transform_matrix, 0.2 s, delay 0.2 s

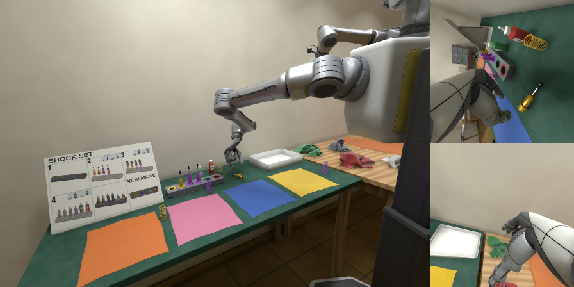R 562 31 498, 0 0 -100, 100 0 0, 104, tips 9 -10 133, 25 112 135, 7 113 135, -11 113 131. L 480 467 86, -53 -32 -79, 35 -93 14, 18, tips 15 -26 134, 16 -75 135, 7 -47 80, -11 -43 71. Base. Camera -537 626 482, 97 -4 -25, -6 -100 -6
right matrix: 0.000 1.000 -0.001 0.562 1.000 0.000 -0.003 0.031 -0.003 -0.001 -1.000 0.498; gripper: 0.104; thumb: 0.009 -0.010 0.133; index: 0.025 0.112 0.135; middle: 0.007 0.113 0.135; ring: -0.011 0.113 0.131
left matrix: 0.774 0.350 -0.527 0.480 0.204 -0.927 -0.316 0.467 -0.599 0.138 -0.789 0.086; gripper: 0.018; thumb: 0.015 -0.026 0.134; index: 0.016 -0.075 0.135; middle: 0.007 -0.047 0.080; ring: -0.011 -0.043 0.071
base: 0.000 0.000 0.000

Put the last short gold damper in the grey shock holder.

right matrix: -0.001 1.000 -0.001 0.562 1.000 0.001 -0.001 0.031 -0.001 -0.001 -1.000 0.498
left matrix: 0.714 0.395 -0.578 0.494 0.303 -0.919 -0.254 0.461 -0.631 0.006 -0.776 0.050; middle: 0.007 -0.047 0.079
